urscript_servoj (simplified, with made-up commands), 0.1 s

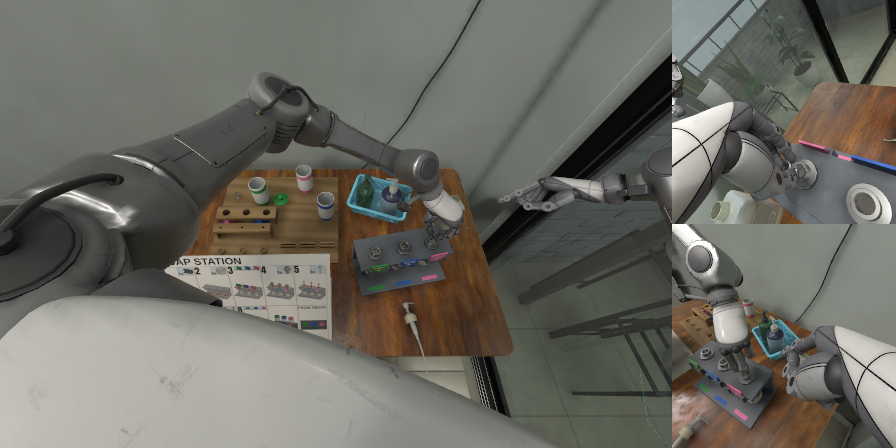R joints 35 44 -21 85 93 -84 -9, 619 -263 300, -47 33 -82, 68 73 -10, 0, tips 27 85 103, 30 114 134, 5 43 70, -11 40 63. L joints 72 23 -102 66 -52 28 112, 576 -93 187, 5 0 -100, 8 100 0, 8, tips 17 -39 133, 25 -62 135, 7 -63 135, -11 -46 60. Torso joints 913. Base. Head 22 58. Camera 121 23 847, 49 20 -85, 37 -93 0
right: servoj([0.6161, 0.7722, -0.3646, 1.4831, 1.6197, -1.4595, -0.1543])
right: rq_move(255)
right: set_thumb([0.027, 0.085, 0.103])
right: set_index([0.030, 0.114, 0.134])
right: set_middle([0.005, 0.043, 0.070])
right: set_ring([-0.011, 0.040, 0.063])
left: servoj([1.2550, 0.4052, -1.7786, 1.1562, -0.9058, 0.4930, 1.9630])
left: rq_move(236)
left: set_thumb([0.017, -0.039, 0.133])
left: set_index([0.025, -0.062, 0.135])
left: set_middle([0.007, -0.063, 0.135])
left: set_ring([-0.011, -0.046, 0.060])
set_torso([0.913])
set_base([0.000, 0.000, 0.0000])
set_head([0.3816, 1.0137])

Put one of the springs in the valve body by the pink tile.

right: servoj([0.6161, 0.7717, -0.3650, 1.4846, 1.6190, -1.4588, -0.1526])
right: set_thumb([0.027, 0.086, 0.102])
right: set_index([0.031, 0.118, 0.132])
right: set_middle([0.006, 0.043, 0.070])
right: set_ring([-0.011, 0.040, 0.064])
left: servoj([1.2461, 0.3732, -1.7804, 1.1193, -0.9042, 0.4949, 1.9492])
left: rq_move(255)
left: set_thumb([0.016, -0.049, 0.130])
left: set_index([0.024, -0.058, 0.133])
left: set_middle([0.007, -0.058, 0.133])
left: set_ring([-0.011, -0.046, 0.061])
set_base([0.000, 0.000, -0.0001])
